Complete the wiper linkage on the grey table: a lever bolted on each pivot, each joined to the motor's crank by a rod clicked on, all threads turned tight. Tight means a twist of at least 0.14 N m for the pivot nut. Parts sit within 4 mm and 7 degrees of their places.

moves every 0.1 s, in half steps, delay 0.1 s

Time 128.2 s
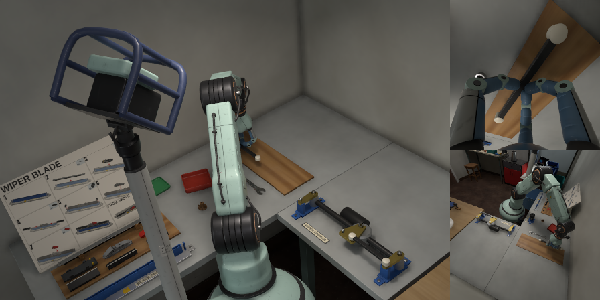C536 R480793648500600501581499558006t500483633i505506632m494506632e471691570

R552446415
R557456406498502499500
R560466401
R561472398
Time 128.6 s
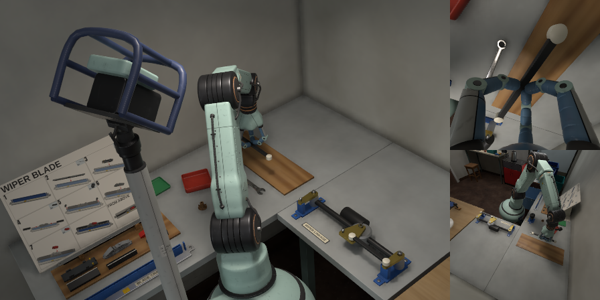C536 R490781630500600501582499558006t500483633i505506632m494506632e473679554

R562478394
R563484396498502501500
R563490396
R565494395
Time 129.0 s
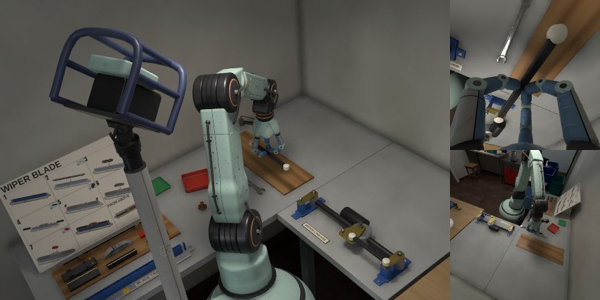C536 R504776607500600501582500557006t500483633i505506632m494506632e473671538

R564500393
R564504393
R565508395
R563512398498502499500t500521485i478484474m523484474
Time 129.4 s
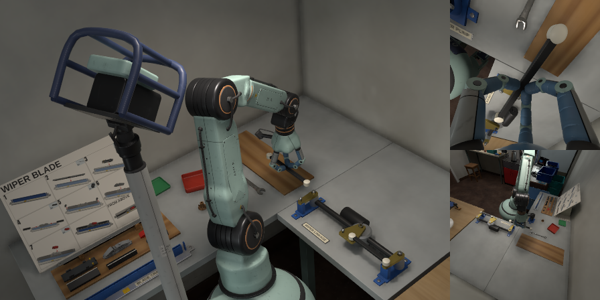C536 R517776584499600501582500557006t500483633i505506632m494506632e470668527

R561518403
R556522410
R545524423
R538524440
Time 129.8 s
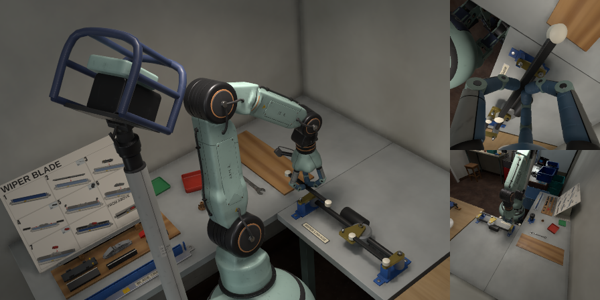C536 R530779562499600501583500556006t500483633i505506632m494506632e470667525

R527524455
R520520468
R510510485499500496500
hold
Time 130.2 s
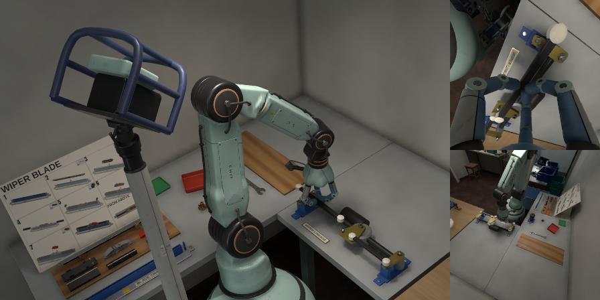C536 R536784552499600501583500556006t500483633i505506632m495506632e474667526

hold
R499506488501500498500
R500512477
R499518482503500495500
